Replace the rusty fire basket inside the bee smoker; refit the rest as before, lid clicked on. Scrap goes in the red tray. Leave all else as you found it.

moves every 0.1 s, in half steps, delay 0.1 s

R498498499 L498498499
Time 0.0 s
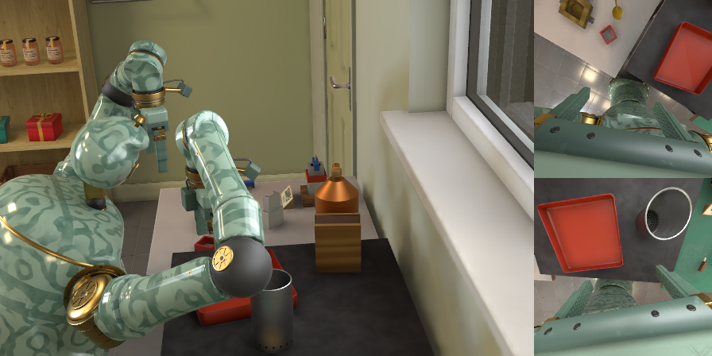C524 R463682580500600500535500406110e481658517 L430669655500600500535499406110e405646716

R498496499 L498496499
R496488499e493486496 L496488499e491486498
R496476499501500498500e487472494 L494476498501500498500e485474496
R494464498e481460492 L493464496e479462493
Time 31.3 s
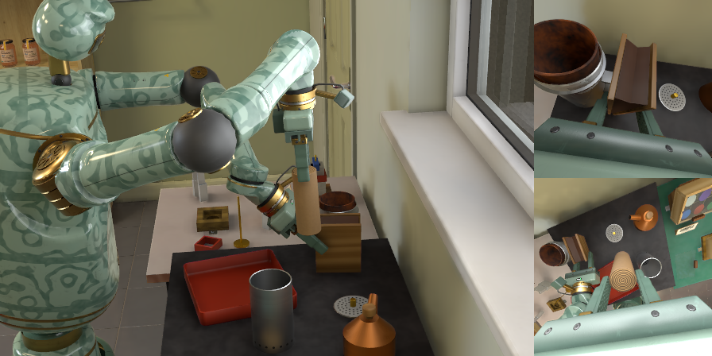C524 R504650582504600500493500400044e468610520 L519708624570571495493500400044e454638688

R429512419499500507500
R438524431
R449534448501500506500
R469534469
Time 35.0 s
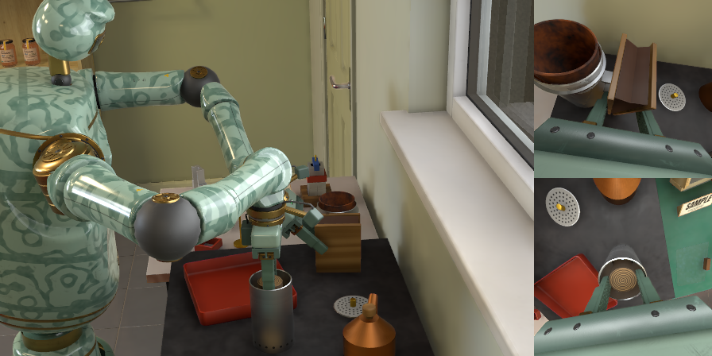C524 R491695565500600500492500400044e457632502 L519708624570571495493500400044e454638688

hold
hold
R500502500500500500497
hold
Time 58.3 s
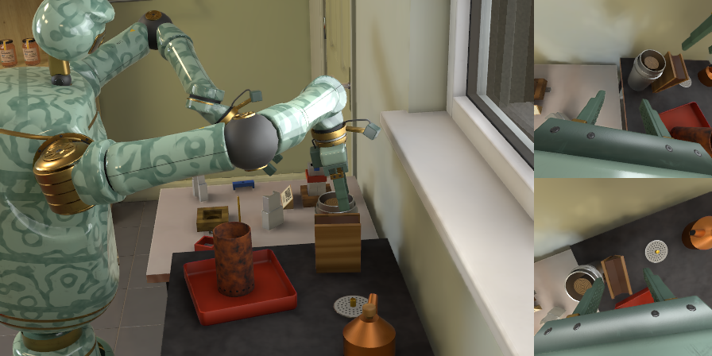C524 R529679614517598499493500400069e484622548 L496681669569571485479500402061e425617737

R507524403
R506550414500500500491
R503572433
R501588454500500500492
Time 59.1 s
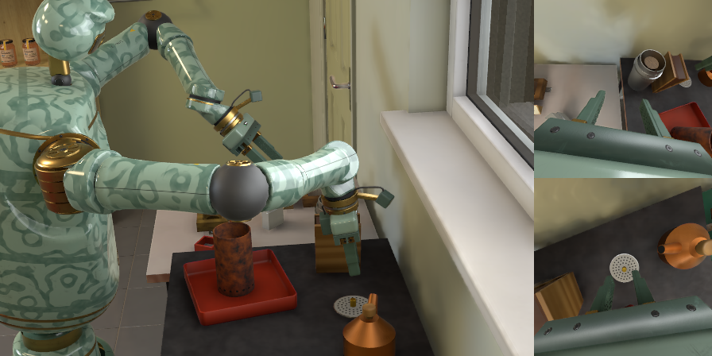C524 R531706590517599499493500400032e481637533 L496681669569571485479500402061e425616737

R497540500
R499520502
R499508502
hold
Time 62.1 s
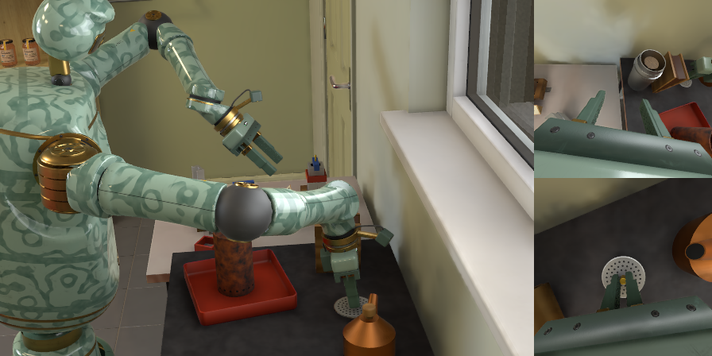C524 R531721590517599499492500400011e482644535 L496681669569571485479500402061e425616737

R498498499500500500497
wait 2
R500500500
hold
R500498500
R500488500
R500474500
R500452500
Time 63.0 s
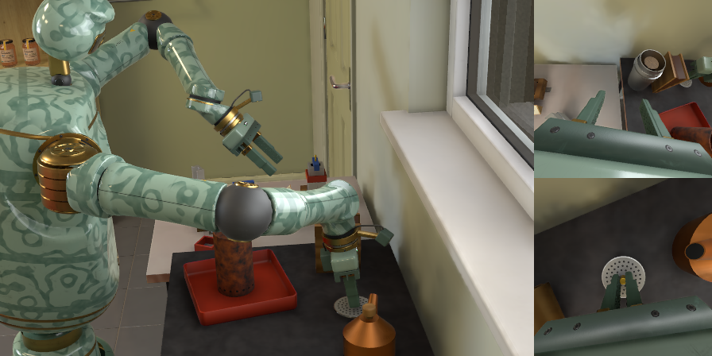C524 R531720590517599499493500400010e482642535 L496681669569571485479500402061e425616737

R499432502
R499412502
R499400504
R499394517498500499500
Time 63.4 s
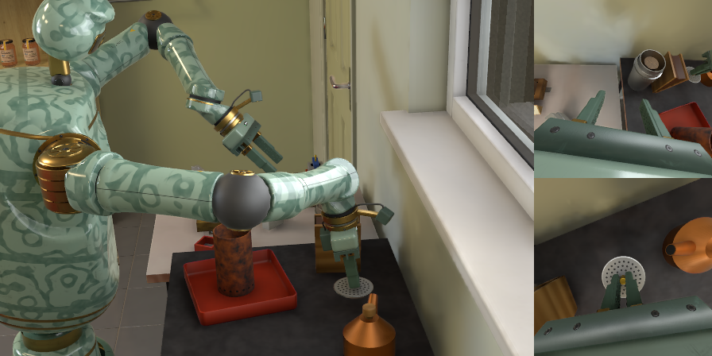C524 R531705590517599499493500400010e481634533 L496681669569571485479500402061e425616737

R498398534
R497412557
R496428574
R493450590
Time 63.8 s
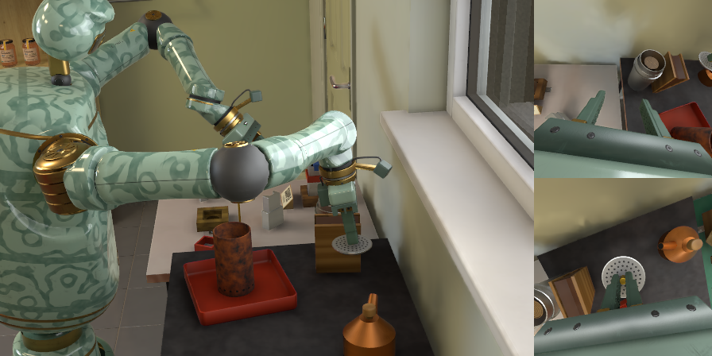C524 R531687597518598499493500400010e482626537 L496681669569571485479500402061e425616737

R493468600
R491484606
R492492607
R492498607
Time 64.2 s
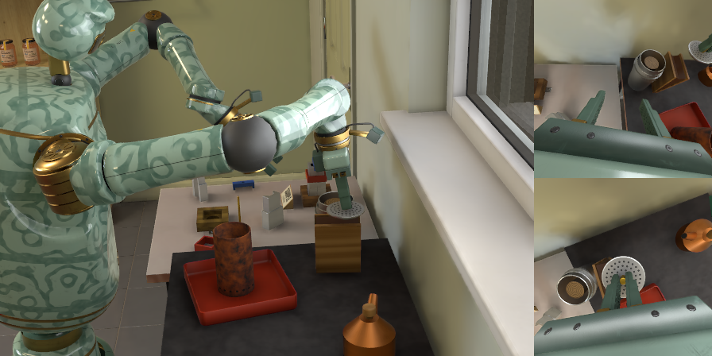C524 R529680617517599498493499400010e485622554 L496681669569571485479500402061e425616737

R492500605501500498500e500512598
R491506593e496518590
R493512577
R496518549
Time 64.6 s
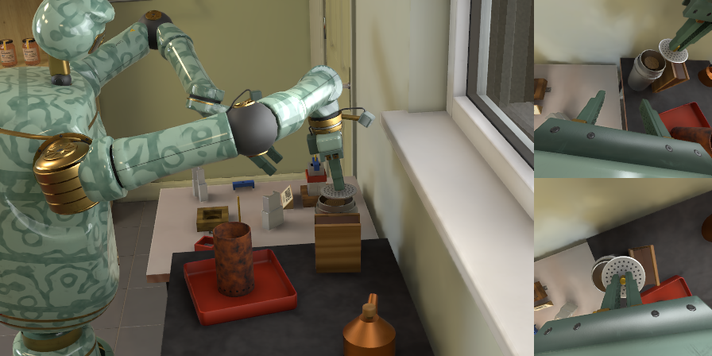C524 R527680638517599498493499400010e485623575 L496681669569571485479500402061e425616737

R498518524
R499512507
hold
hold
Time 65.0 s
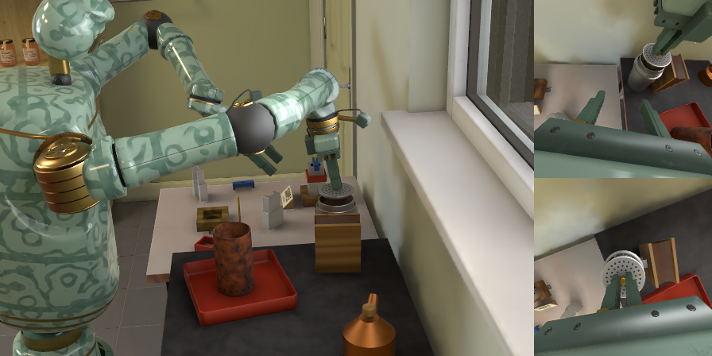C524 R527684645517599498493500400010e484626582 L496681669569571485479500402061e425616737

hold
R498502499
R498508499502500501500
R498516499503500503500
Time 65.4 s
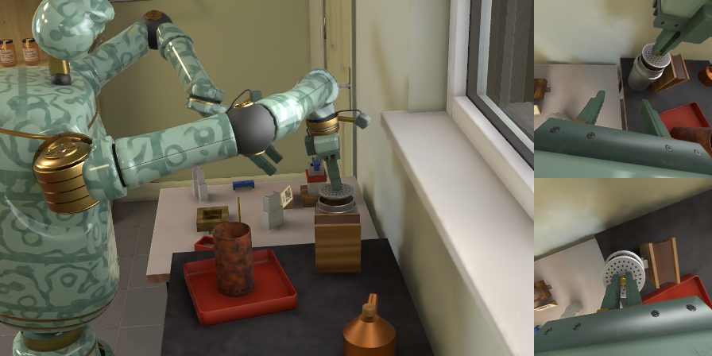C524 R527684645517599499493500400010e484627582 L496681669569571485479500402061e425616737

R498522499
R498520499
R498512499
hold
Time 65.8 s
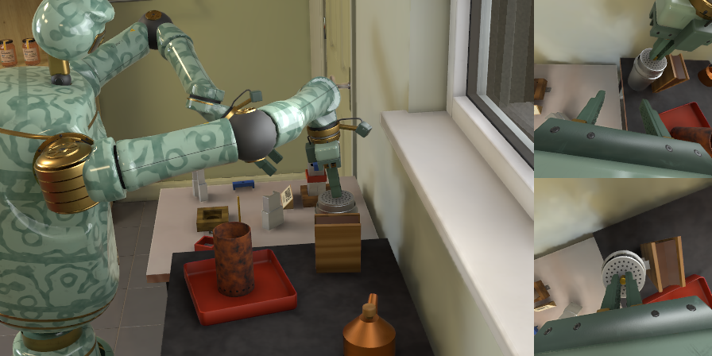C524 R527688645516599500493501400010e485629581 L496681669569571485479500402061e425616737

hold
hold
R500502500502500501521
hold
hold
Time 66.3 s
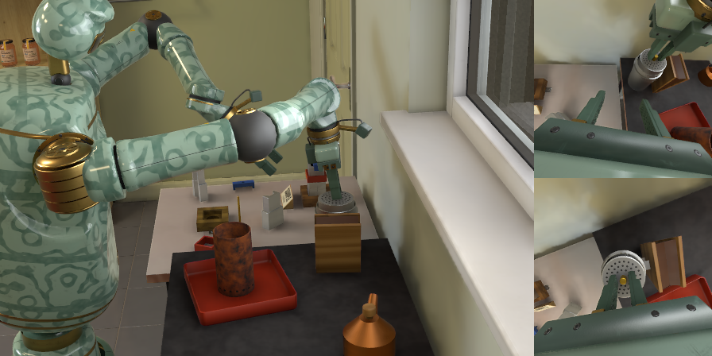C524 R527689645516599500493501400031e485629581 L496681669569571485479500402061e425616737

hold
R497496500
R497486500
R498474499
R501458493498502499500
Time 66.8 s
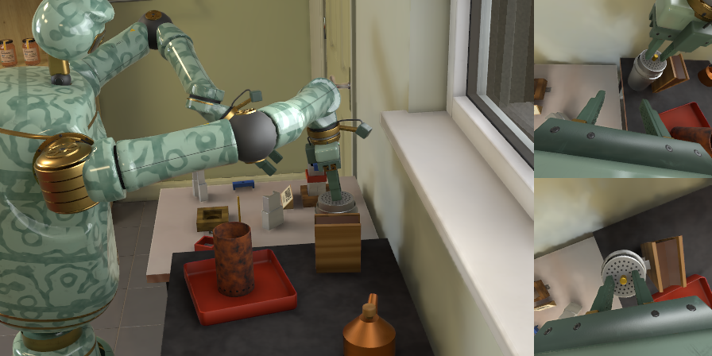C524 R527687645516599501493502400031e485628581 L496681669569571485479500402061e425616737

R503448484
R503456456500504500500
R506472427500506500500
R507490403500506500500
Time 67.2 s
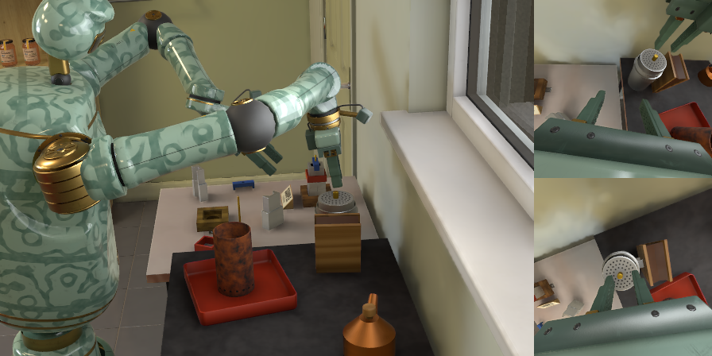C524 R527679641516599500491501400031e485623577 L496681669569571485479500402061e425616737

R506504391500506500500
R507514387499506502500
R509518385499506502505
R509520385497506500500
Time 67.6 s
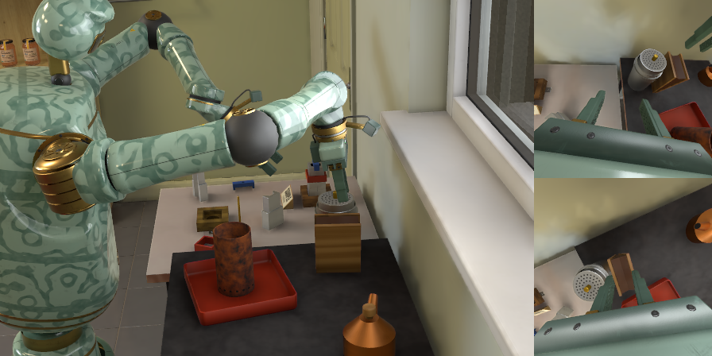C524 R529679620517599499487501401031e485622557 L496681669569571485479500402061e425616737

R509520385498506499500e482518408
R507520387500506500500
R507520387499506502500
R507520387
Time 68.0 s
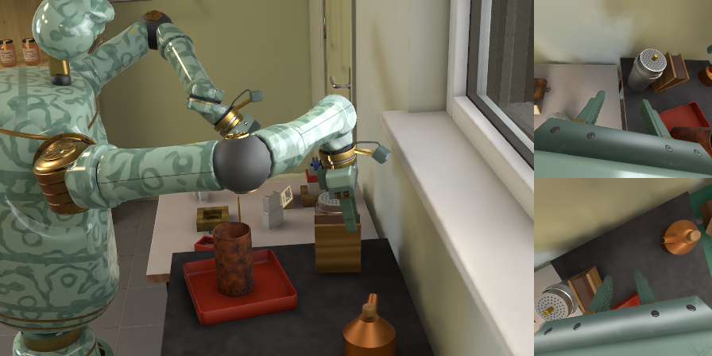C524 R531683596517599498483501402036e482625537 L496681669569571485479500402061e425617737

R507520387497504500500
R509522388498506499500
R509524391498506499507
R506528401500506500500
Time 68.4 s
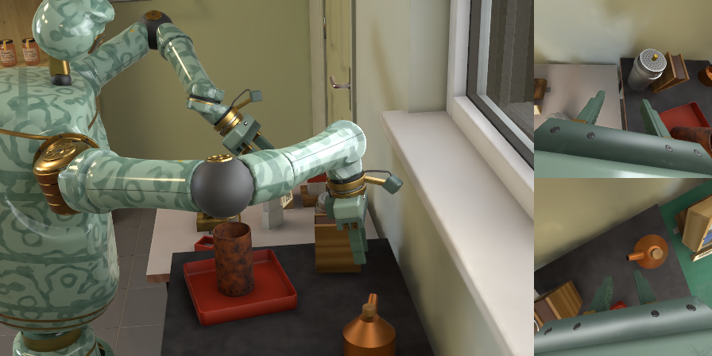C524 R533688573517598497479500402036e475628522 L496681669569571485479500402061e425616737

R505530419500506500500
R502530447
R502524473497502500500
R500512490
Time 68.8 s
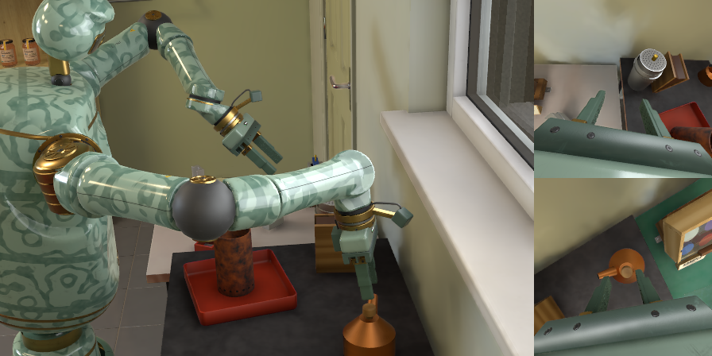C524 R535695555517599496476501403043e469632513 L496681669569571485479500402061e425616737

hold
R499500502
hold
hold
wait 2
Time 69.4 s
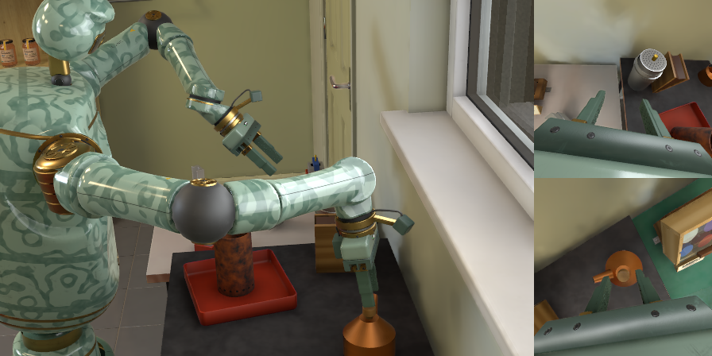C524 R535696555517598495475500403043e469632513 L496681669569571485479500402061e425616737

R499498502
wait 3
R497508500
R497518500
R498530499
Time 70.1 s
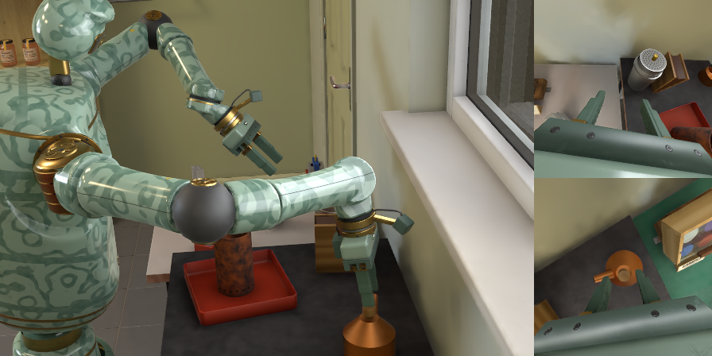C524 R535697555517598495475500403043e469633513 L496681669569571485479500402061e425616737

R498534499
R498534499
R497524500
R499514502
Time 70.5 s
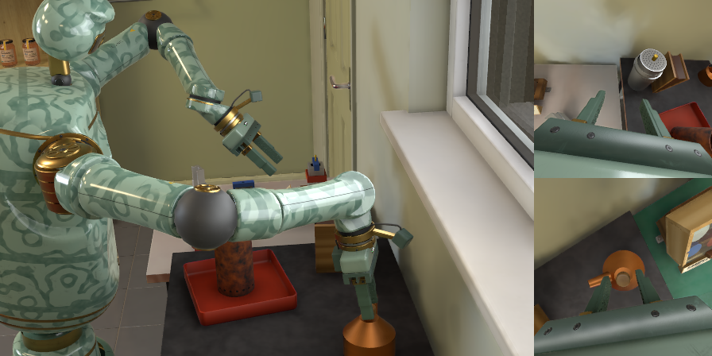C524 R535703555517599495475499403043e469635514 L496681669569571485479500402061e425616737

hold
hold
R498498499500500500460
R498498499500500500460
R498498499500500500460
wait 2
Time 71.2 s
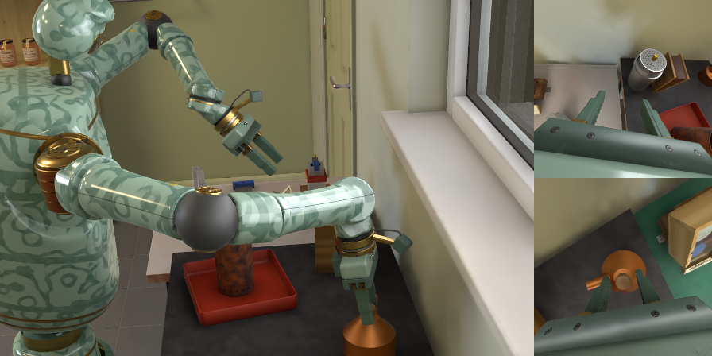C524 R535705555517599495475499403043e470636514 L496681669569571485479500402061e425616737

hold
R500500500501500498477
hold
hold
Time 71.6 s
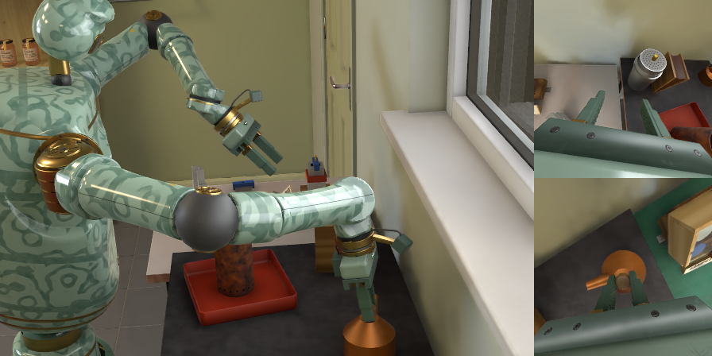C524 R534705555517598495475500403023e469636514 L496681669569571485479500402061e425616737

R500500500500500500500
hold
hold
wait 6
R498488499
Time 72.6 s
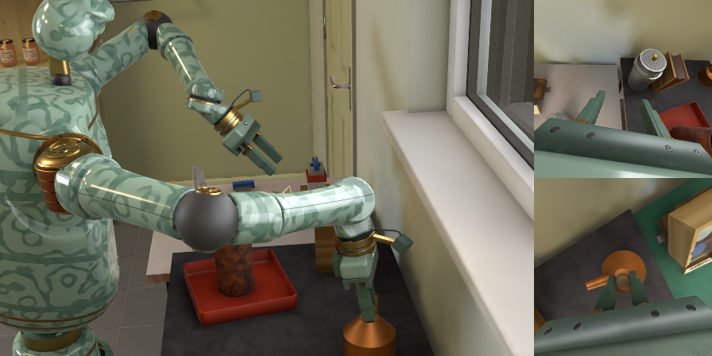C524 R535705555517598495475499403023e470636514 L496681669569571485479500402061e425616737

R500474500
R500446503
R500422510500496500500
R498404527
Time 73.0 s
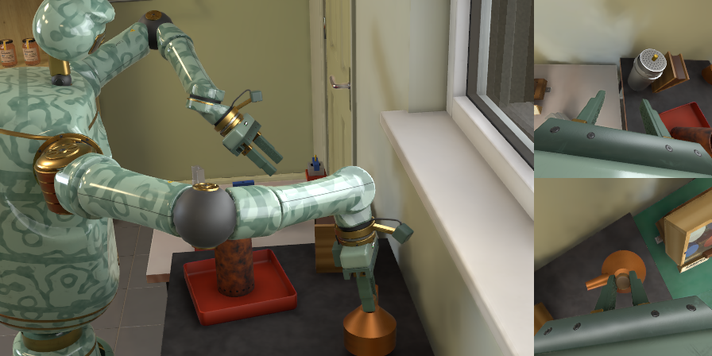C524 R535696555517598496476500403023e469632513 L496681669569571485479500402061e425616737

R496400546500494500500
R495410569500494500500 L499500502
R493424585500494500500
R493440597500496500500
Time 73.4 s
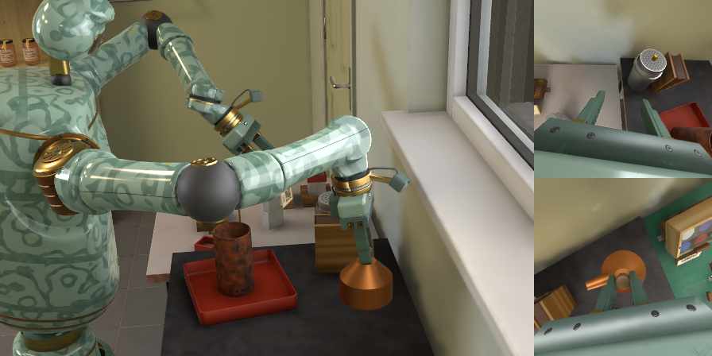C524 R534679566517599496480500402023e471626517 L496681669569571485479500402061e425616737

R492452605500496500500
R491460609500496500500
R491464609501496498500
R491464609501494498500
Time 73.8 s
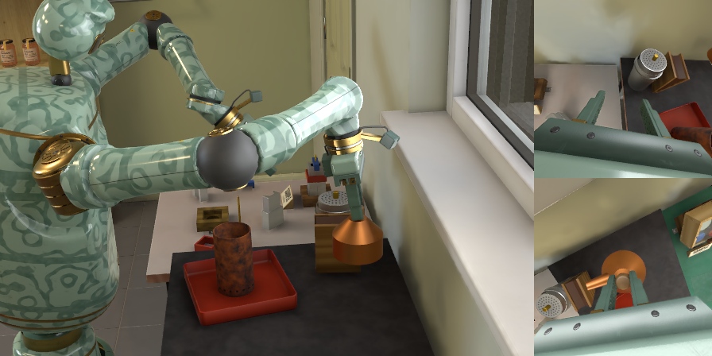C524 R532670588516599496483499402023e478619531 L496681669569571485479500402061e425617737

R491464609501494498500
R490464610501496498500
R490464610501496498500
R491464609500494500500
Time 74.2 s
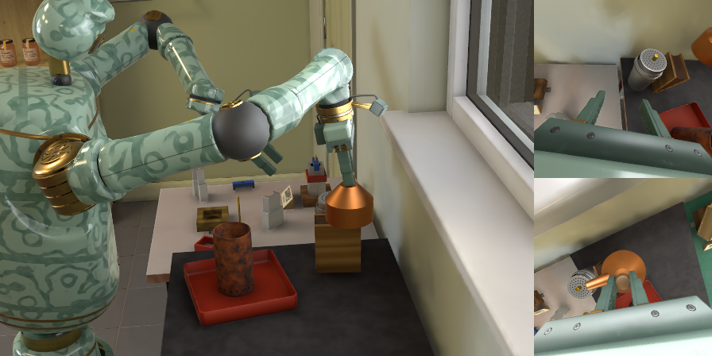C524 R530662613517599497486500401023e483614553 L496681669569571485479500402061e425617737

R491466609500494500500
R490476610501494498500
R491488606
R493512587501494498500
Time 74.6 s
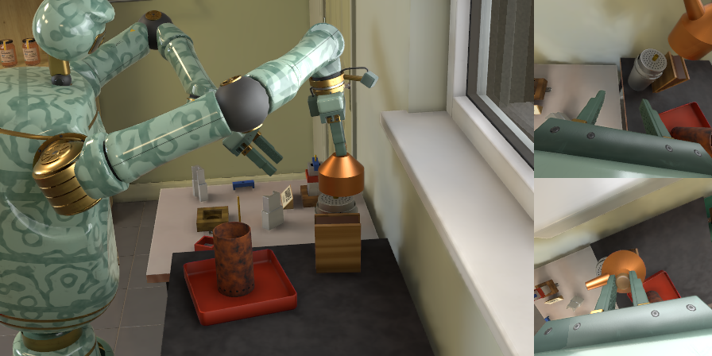C524 R528657634517599498490500401023e482611570 L496681669569571485479500402061e425616737

R495530563
R496536533501496498500
R498530512
R499516502
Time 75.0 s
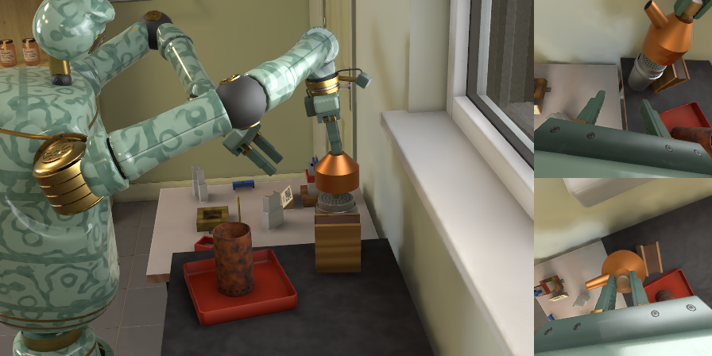C524 R527664645517598499493500400023e481615583 L496681669569571485479500402061e425617737

hold
R498498499
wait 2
R498500499
R497506500
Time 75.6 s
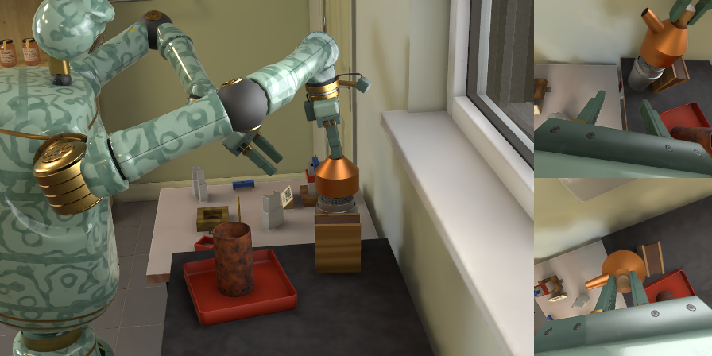C524 R527665645517599499493500400023e481616583 L496681669569571485479500402061e425617737

R496514499
R494520498
R496524499
R497528500
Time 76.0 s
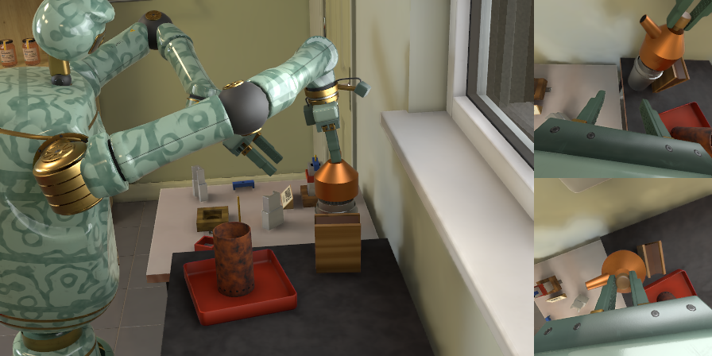C524 R527668645517598499493500400023e482617582 L496681669569571485479500402061e425617737

R497528500
R496526499
R497524500
R497520500
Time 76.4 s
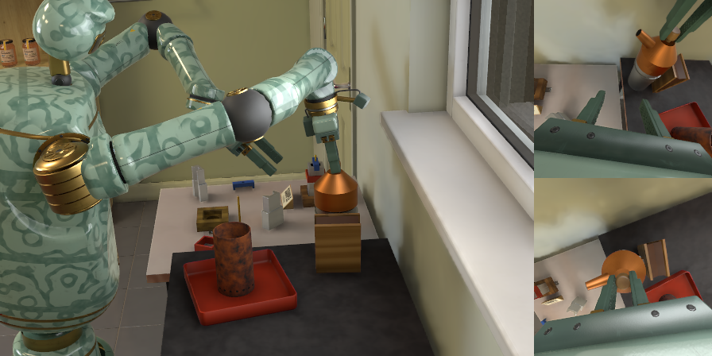C524 R526674645517598499493500400023e483621582 L496681669569571485479500402061e425617737

R498514499
R498508499
R498504499
hold
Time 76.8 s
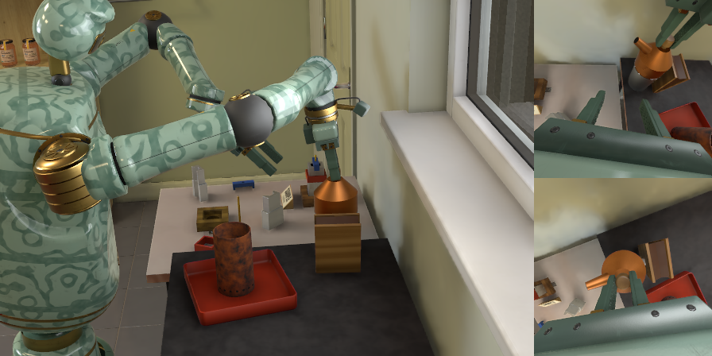C524 R526677645517598499493500400023e484622581 L496681669569571485479500402061e425617737

hold
R500506500
R498512499
R498522499
R498530499
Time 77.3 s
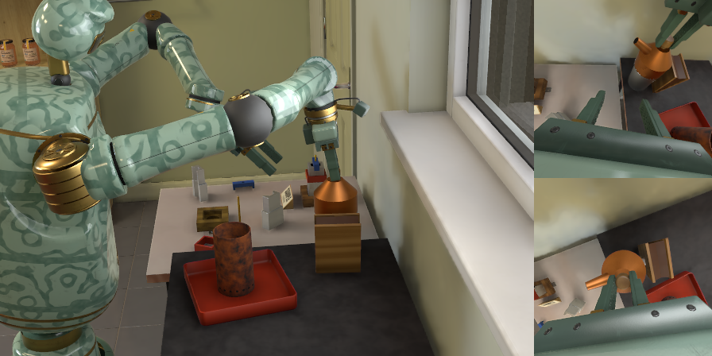C524 R526677645518598499493500400023e484623581 L496681669569571485479500402061e425617737

R498536499
R498538499
R498540499
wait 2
R498534499
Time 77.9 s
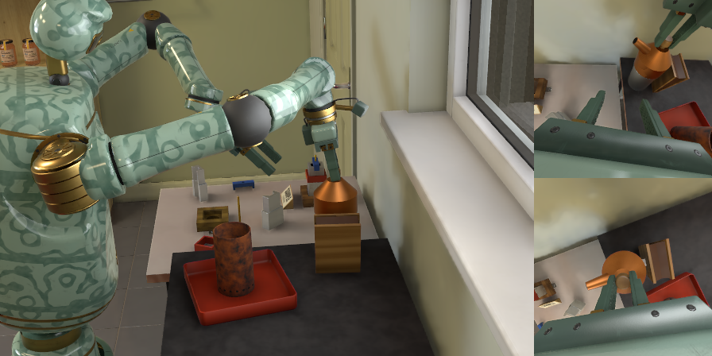C524 R526677645519598499493500400023e484623582 L495681669569570485479500402061e425617737

R498526499
R498514499
R498502499
R498494499
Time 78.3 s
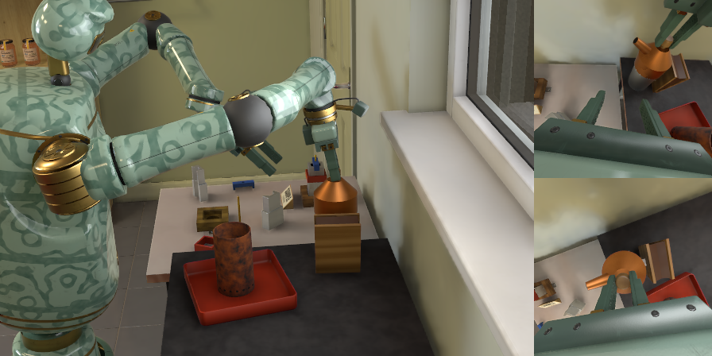C524 R526677645519598499493500400023e484622581 L496681669569571485479500402061e425617737

R498490499
R497488497
hold
R497492500
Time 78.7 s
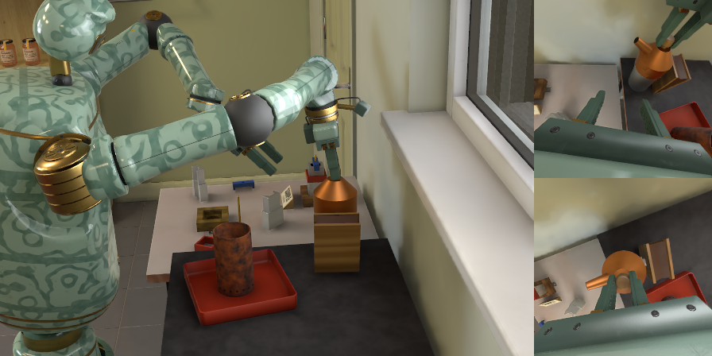C524 R526677645517599499493500400023e484622581 L496681669569571485479500402061e425616737

hold
hold
hold
R498500499
R498506499498498499537
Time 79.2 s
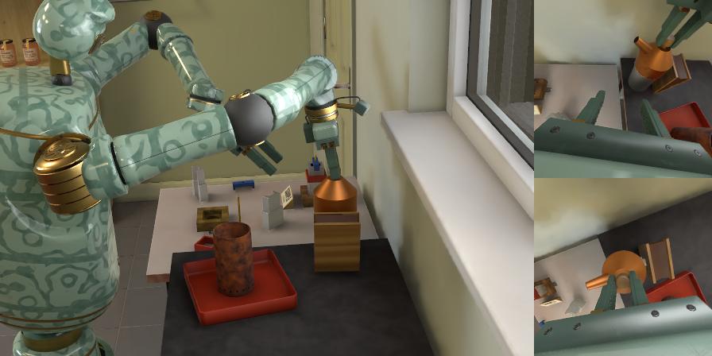C524 R526677645517599499493500400023e483622581 L496681669569571485479500402061e425616737

R498506499
R496502499499500502500
hold
R498500499
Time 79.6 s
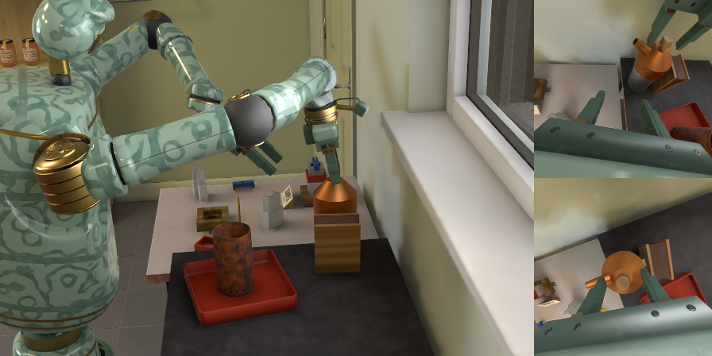C524 R526677645518598499493500400060e484622581 L496681669569571485479500402061e425616737

R498490499
R498476499500500500505
R498456499
R499438494500500500505
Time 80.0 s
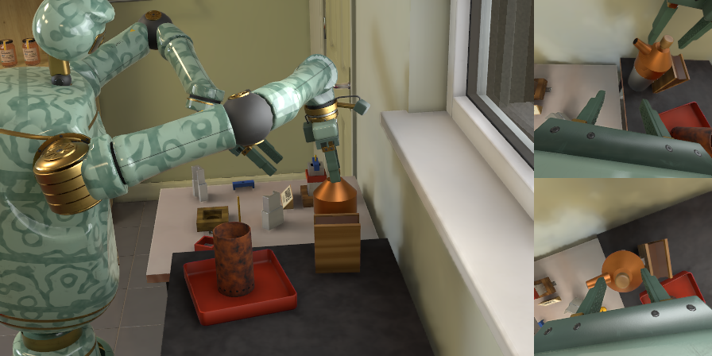C524 R526675645517599499493500400065e483621582 L496681669569571485479500402061e425617737

R497434479
R489442460500500500505e502472460
R482458434e505478424
R479472415500500500504
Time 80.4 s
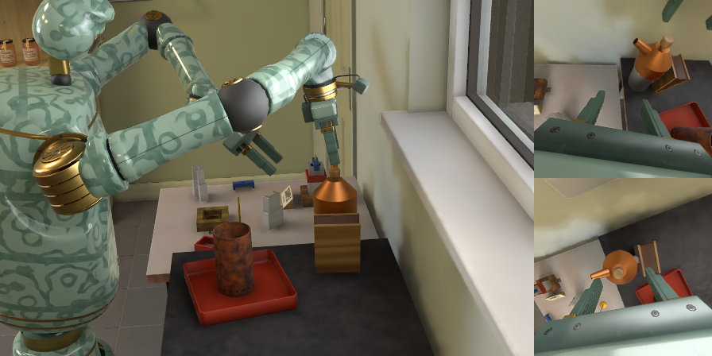C524 R525663641517599499493500400075e482614578 L496681669569571485479500402061e425616737

R479480413
R481486425
R486490447
R491494467
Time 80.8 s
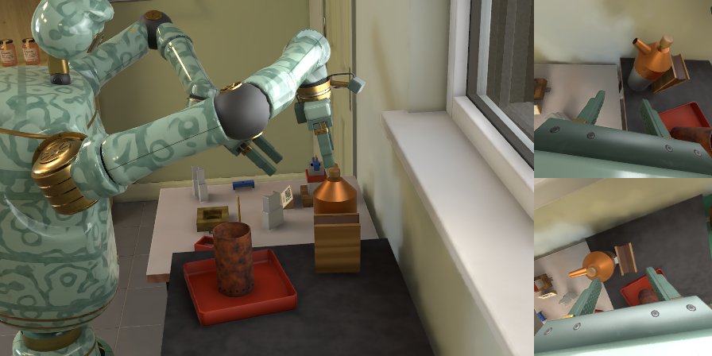C524 R521658623518598499493500400079e482611557 L496681669569571485479500402061e425616737

R494496485
R497498495
hold
hold
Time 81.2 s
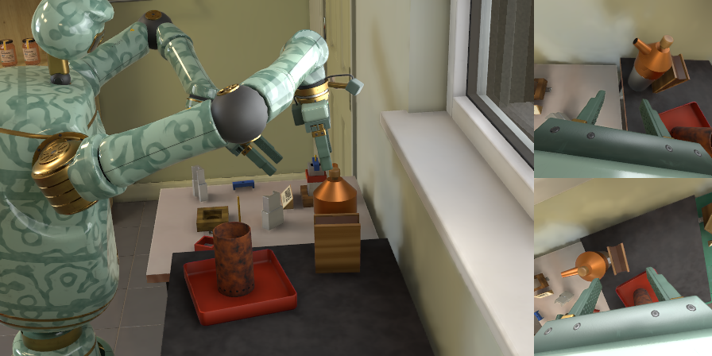C524 R520658620517598499494500400079e482610555 L496681669569571485479500402061e425616737

hold
hold
hold
hold
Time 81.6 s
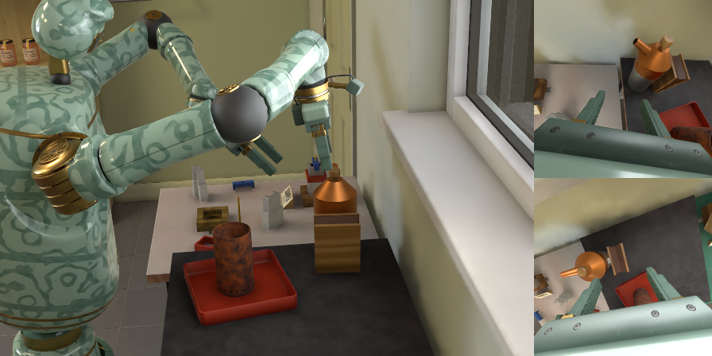C524 R520658620517598499493500400079e482610555 L496681669569571485479500402061e425616737

hold
hold
hold
hold
